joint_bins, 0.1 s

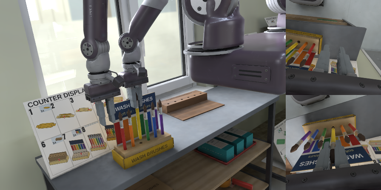R joints -46 62 10 68 0 40 51, 413 177 222, 1 0 -100, 8 100 0, 13. L joints 26 28 37 102 1 12 -31, 354 333 227, 0 0 -100, 9 100 0, 21. Torso joints 847. Base. Camera -278 646 502, 77 -56 -29, -61 -78 -11

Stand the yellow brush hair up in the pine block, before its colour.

128 128 128 128 128 128 128 24 128 128 128 128 128 128 128 57 128 128 128 128
